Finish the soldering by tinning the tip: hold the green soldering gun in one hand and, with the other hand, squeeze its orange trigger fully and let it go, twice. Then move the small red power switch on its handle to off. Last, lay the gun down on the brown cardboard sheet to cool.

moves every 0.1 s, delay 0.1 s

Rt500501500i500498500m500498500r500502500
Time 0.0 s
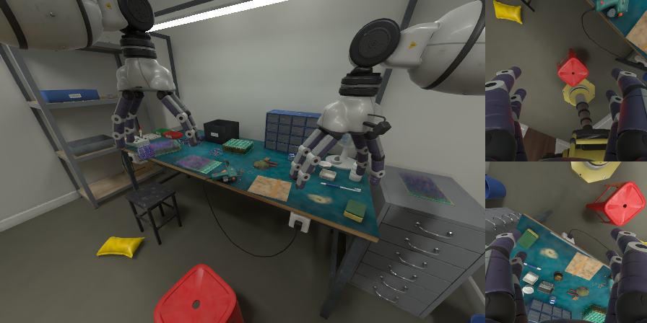C527 R567570363500600500400500493202t529384735i529616735m471616735r471384735e665504299 L424548390500600500600500507202t529617735i529383735m471383735r471617735e364487291

Rt500497498m500502498r500500499
Rt500497498i500488504m500502498r500501499
Rt500499499i500488504m500500499r500502500
Rt500502500i500488503m500497500r500504500
Ri500487503m500496500r500504500
Rt500503501i500487503m500496501r500504501
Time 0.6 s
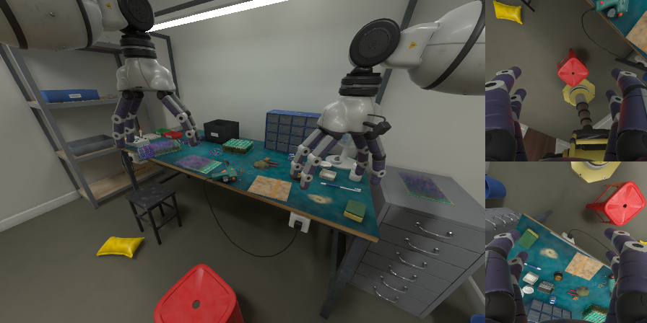C527 R567570363500600500400500493191t529383733i529600739m471614734r471389734e665504299 L424548390500600500600500507202t529617735i529383735m471383735r471617735e364487291

Rt500503501i500487503m500495501r500505501
Rt500503501i500487502m500495501r500505501
Rt500503500i500487501
Rt500503500i500487501m500496500r500504500
Rt500504501i500489501m500496500r500504500
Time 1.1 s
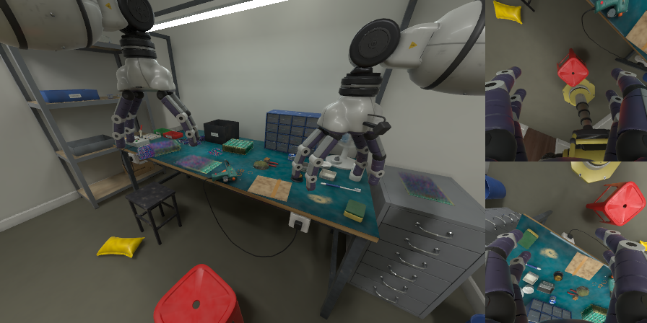C527 R567570363500600500400500493165t529388734i529578742m471607735r471395735e665504299 L424548390500600500600500507202t529617735i529383735m471383735r471617735e364487291

Rt500506501i500490500m500496500r500504500
Rm500496500r500504500
R495502504t500505500i500495499m500496500r500504500 L500501501500500498500
R488504511501499500500t500505500i500495499m500496500r500504500 L501503503501500495500
R479508520501497500500t500506501i500495499m500496500r500504500 L501507506501500491500
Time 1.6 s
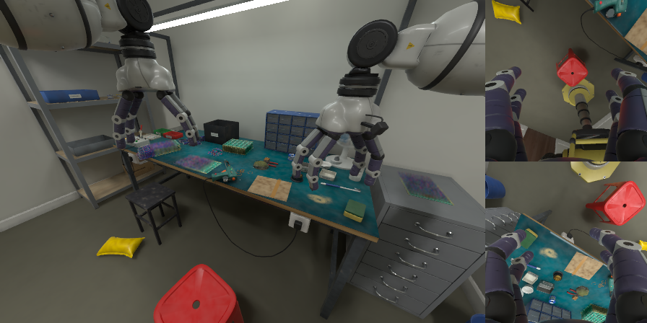C527 R565571365500600501400500493144t529397735i529567742m471600735r471402735e663503301 L424548391503600501600497506202t529617735i529383735m471383735r471617735e362488291

R471510526502496500500t500506501i500495499m500496500r500504500 L501509507501499487500
R466512531502496501500t500506500i500495499r500504500 L502511508501499484500
R463512533503496501500i500496499r500504500 L502511508502500483500
R463513535504496501500t500505500i500496499r500504500e466497523 L503512509502500482500
R462513535504496501500t500506500i500496499 L503512509502499481500
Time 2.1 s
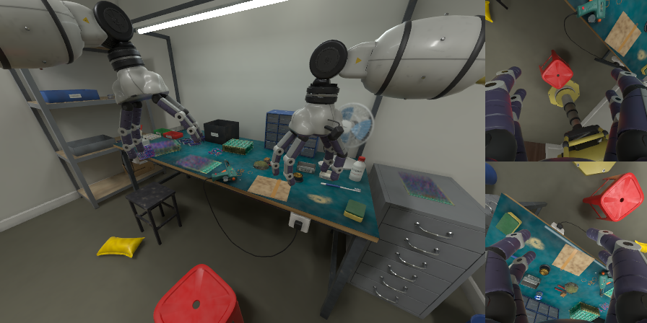C527 R547577382500600502401500485128t529406736i529560740m471596735r471408735e645502315 L427553395529596503596471507202t529617735i529383735m471383735r471617735e348498292

R462513534504496502500t500507499i500496498r500503499 L502513509502499481500e465528496
R462513534504496502500t500506499i500496498r500503499 L502512509502499481500e467528496
R463513535505496502500t500506499i500496498 L504512509502499481500
R461513535505496502500i500496499 L503513509502499481500
R462513534505496501500i500496498 L503513509502499481500
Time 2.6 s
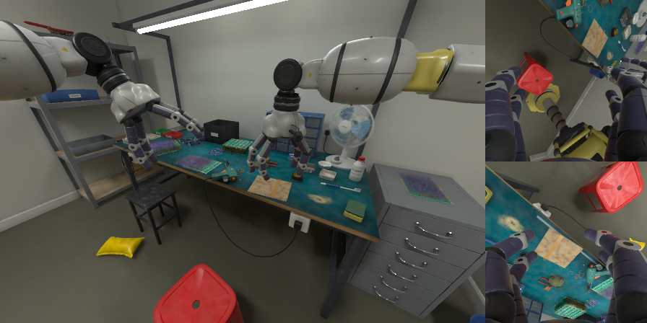C527 R527584401498600505403499477111t529416734i529553738m471596735r471412734e625505328 L431560400557582505581442507202t529617735i529383735m471383735r471617735e332514292

R463513535505496501500i500496498 L503512509502499481500
R463513535505496502500i500496498 L503514509502499481500
R463513535505496502500i500497498 L504514509502499481500
R462514535505496502500i500498499 L503514510502499481500e478541497
R462514535505496502500 L503513509502499481500e481540498
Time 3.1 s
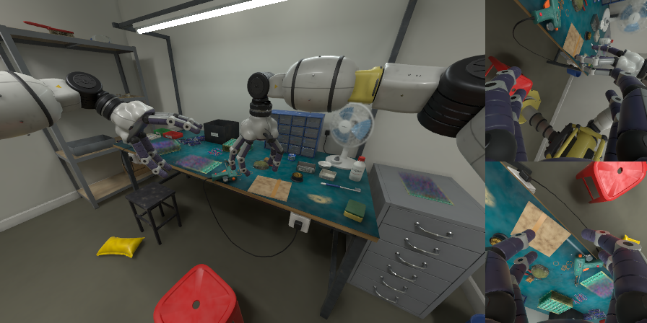C527 R507592420496600509405499470105t529417734i529547735m471596735r471412734e602512339 L434565406580559508559419505202t529617735i529383735m471383735r471617735e321533292

R464515534505497501500 L505513509502499481500e483540497
R463517535505497501500 L505514509502499481500
R463519534505497501500 L504515510502499481500
R464520534505497501500 L505514510502499481500
R466520532505498501500 L504514509502498482500
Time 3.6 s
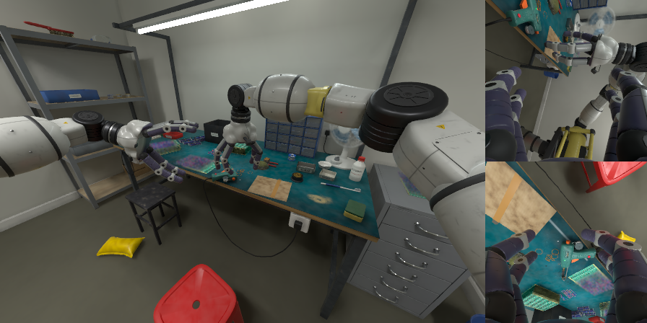C527 R487601439494599511407499463105t529417734i529547735m471596735r471412734e575525346 L437571411595530510530405502202t529617735i529383735m471383735r471617735e315555293

R469520530505498501500 L504512507502498483500
R474517525 L503510506501499486500
R480513519 L502508505500499489500
R489507511504500500500 L502504502500499493500
R495501505
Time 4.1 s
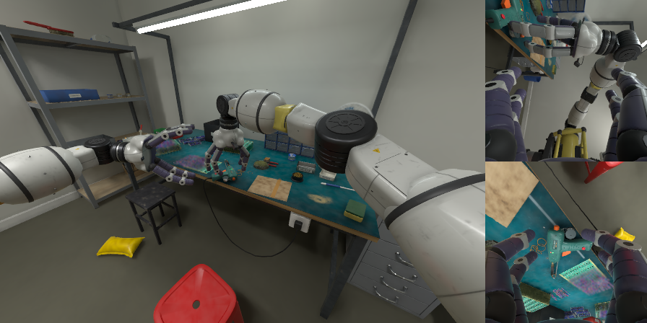C527 R475609450493599513408499461105t529417734i529547735m471596735r471412734e554537347 L439575414599509512509400501202t529617735i529383735m471383735r471617735e315571294

R500499502 L501500500
hold
hold
hold
Lt500498501i500501501m500501501r500499501
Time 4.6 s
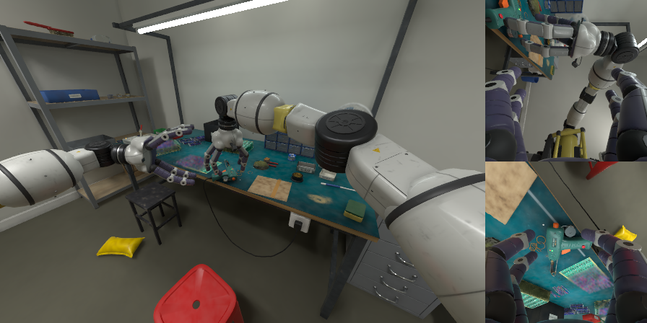C527 R475609451493599516408500461105t529417734i529547735m471596735r471412734e555536347 L439575414599509512509400501202t529617735i529383735m471383735r471617735e314572293

Lt500467512i500512506m500512506r500483507
Lt500415516i500548515m500548515r500460514
Lt500373499i500582514m500582514r500429515
Lt500360461i500576508m500576508r500417507
Lt500408460i500546501m500546501r500445501
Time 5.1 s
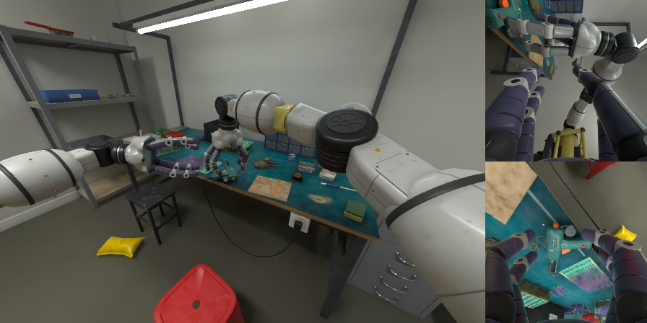C527 R475609451493599516408500461105t529417734i529547735m471596735r471412734e556536347 L439575414599509512509400501000t529477737i529457751m471457751r471548752e314572293

Lt500458473r500474498
Lt500481487i500523499m500507499r500494499
Lt495490492i500534493m500509494r500492494
Lt488505499i500542473m500515474r500486475
Lt476527504i500535441m500508444r500490445
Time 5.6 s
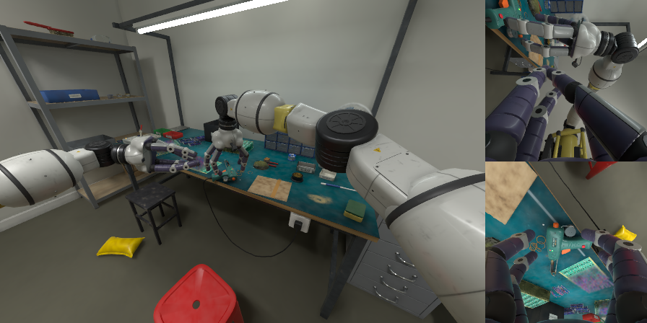C527 R475609451493599516408500461105t529417734i529547735m471596735r471412734e556536347 L439575414599509512509400501000t526466731i529453748m471488741r471511740e314572293

Lt475531502i500527428m500497435r500507434
Lt486529504i500525442m500497456r500507456
Lt494513499i500496477m500495478r500507479
Li500496495m500496492r500504494
Lt499500499i500497497m500497496r500502496
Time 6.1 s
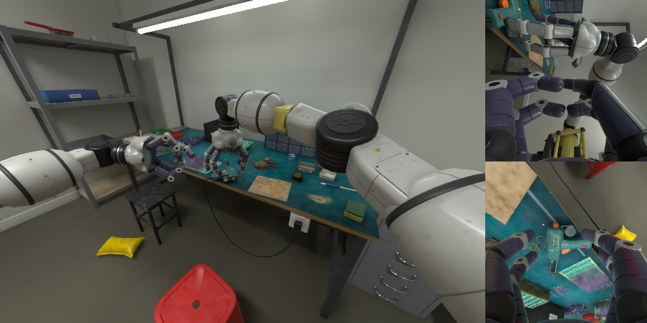C527 R475609451493599516408500461105t529417734i529547735m471596735r471412734e556536347 L439575414599509512509400501000t500502733i529481676m471483675r471517675e314572293

R499501501 Lt499501501i500500498
R497506505 Lt500499501
R495512508
R494520509499500499500 Li500501500
R494523509
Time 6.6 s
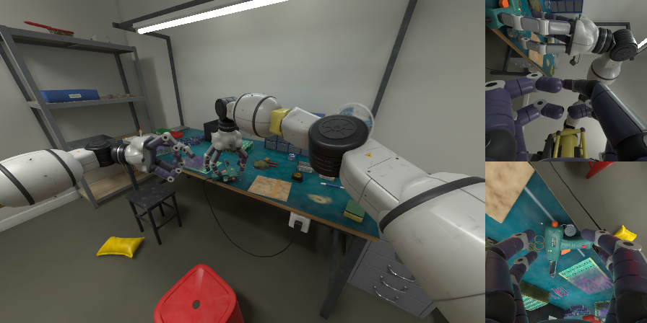C527 R473614454493599514408499461105t529417734i529547735m471596735r471412734e548542347 L439575414599509512509400501000t500501734i529481674m471482673r471518674e314572293

R495523506 Lt500499501i500501499
R498518504501500499500
R499513501
R499509501 Li500501500
R500506501
